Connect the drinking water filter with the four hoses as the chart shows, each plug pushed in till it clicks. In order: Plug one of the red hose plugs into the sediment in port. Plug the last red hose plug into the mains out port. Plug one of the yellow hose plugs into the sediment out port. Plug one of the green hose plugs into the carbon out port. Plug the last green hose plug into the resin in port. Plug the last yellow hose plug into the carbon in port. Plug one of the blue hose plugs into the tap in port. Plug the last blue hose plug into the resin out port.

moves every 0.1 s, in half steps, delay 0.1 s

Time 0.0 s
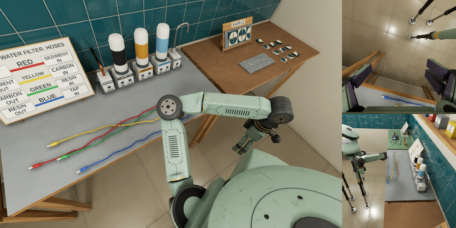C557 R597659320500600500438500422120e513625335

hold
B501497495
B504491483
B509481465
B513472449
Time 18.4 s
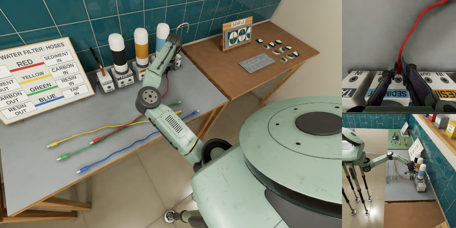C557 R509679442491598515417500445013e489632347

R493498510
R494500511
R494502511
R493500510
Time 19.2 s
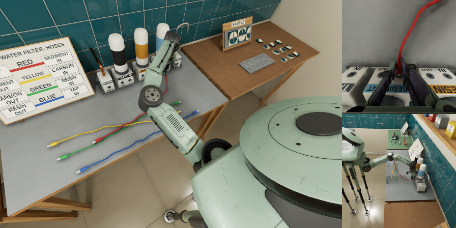C557 R507679446491599514417500445013e491633350

R490500513
R490500515
R488500517
R487502518
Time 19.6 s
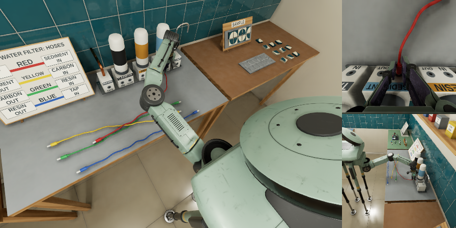C557 R506679447491599513417500445013e493634352

R490500513
hold
hold
hold
R494500506
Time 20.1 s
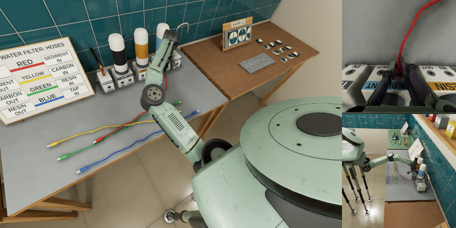C557 R506679448492599513416500445013e493634353

R499502501506500503516
R499500499e495490491
R499500499501500501500
hold
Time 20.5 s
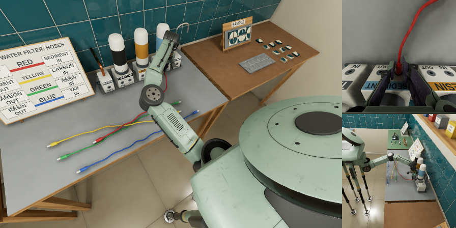C557 R505679448491599514416500445018e492633352

hold
hold
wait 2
R507486487
R515470472500498500500
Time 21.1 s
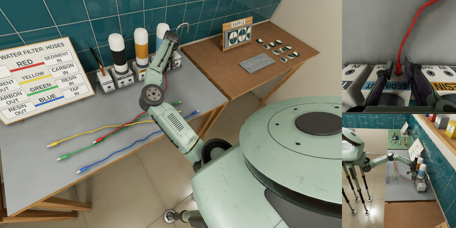C557 R505679447491598515416500445029e492633351

R512458449500494500500
R500460431500486500500
R478470413500474500500e462470429
R458480404499466499500e459472414
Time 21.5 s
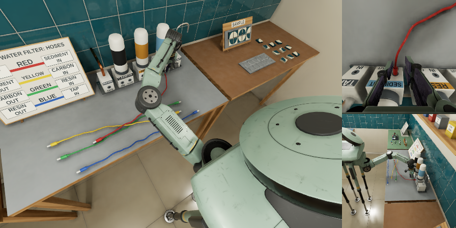C557 R507672438490598515419500441029e488629344

R445492403499462499500e461480413
R438500404499460499500e463486413
R435504404499458499500e468488409
R435504407499458499500e475490413
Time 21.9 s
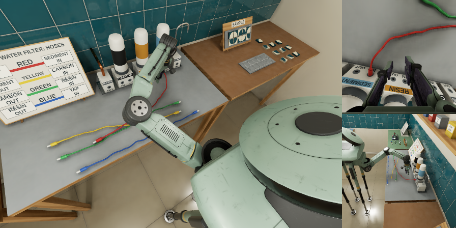C557 R499670421486598512434500425029e480624326

R434504405499458499500e472510416
R437502405499460499500e472526422
R437504405497460500500e479520420
R434504405497460500500e489506416
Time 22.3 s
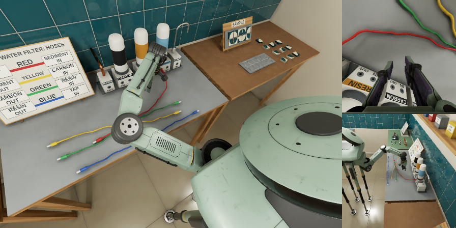C557 R484670400484598508461501408029e474625308

R432502404499458499500e495498414
R434502405499460499500e499500415
R437504405497460500500e503502419
R435504404497458500500e509502420
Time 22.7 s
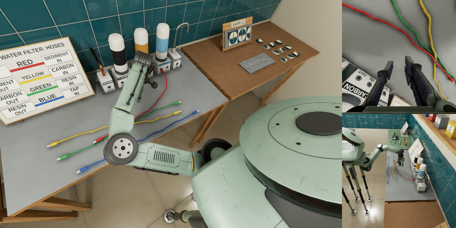C557 R472671383483599503486501401029e472626291

R437502405500458500500e511500422
R438502407500460500500e514500428
R437504405499460501500e515502432
R435504404497460500500e518502435
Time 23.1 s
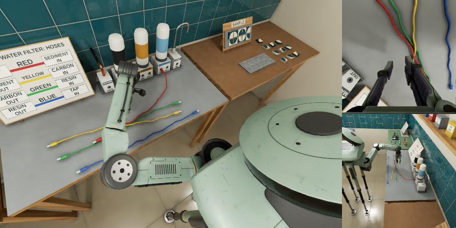C557 R457671362483599498518501402029e474627274

R437502408499460499500e520502440
R437502405500460500500e521502444
R444502415499464501500e519502454
R450502426499468501500e515502463
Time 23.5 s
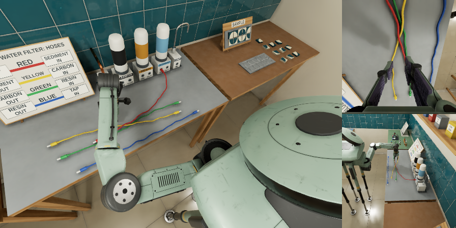C557 R444672342485599493545500411029e478627261

R461502443499476501500e512500475
R471502458500482500500
R483500477500490500500
hold
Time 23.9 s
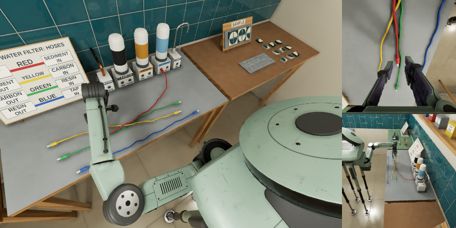C557 R435672330486599490560500420029e480628255

R500500500
hold
hold
R510506510501500499494
R521512519503502494500
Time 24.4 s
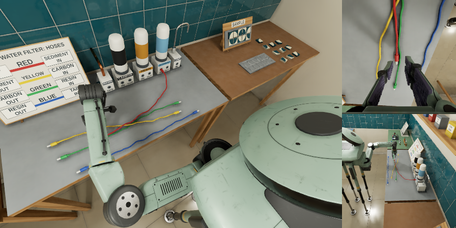C557 R434672329487599490562500421029e480628255

R533518529507502490500
R539522535510502487500
R547528543512502486500e489522505
R551534548512502483500e489522508
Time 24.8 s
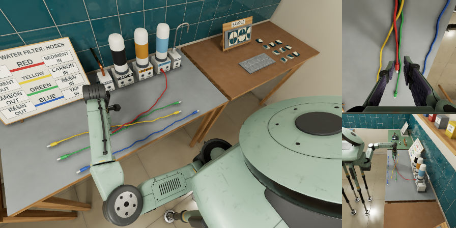C557 R440676334492600494561500421023e479631255

R550538543
R542538538
R529534525501500499500
R518534516
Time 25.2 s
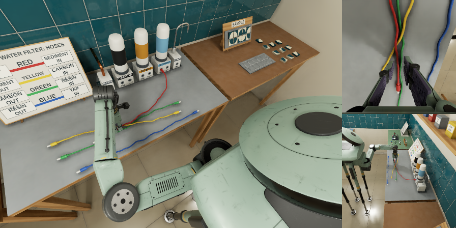C557 R450683343499600499560499420023e476635258

R508528509
R503516503
R500508500
R497508497
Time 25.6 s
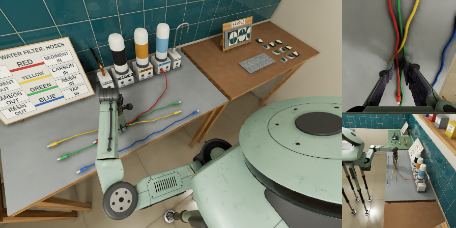C557 R453688345500600500560500420023e475638258

R486506488
R471506478
R460506470e506502486
R457506467e506500486
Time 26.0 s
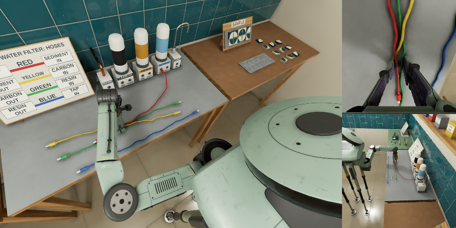C557 R452688344500600500560500420023e476639257

R458506465e506502486
R460506467e506504486
R460506467
R457506467
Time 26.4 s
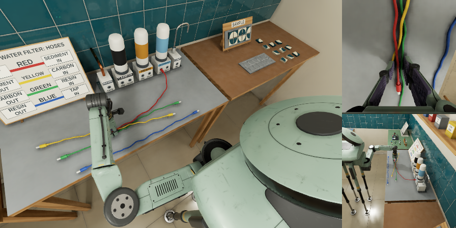C557 R443688338500600501560500420023e477639254

R457506467
R458506465
R460506467
R462506470497500503500
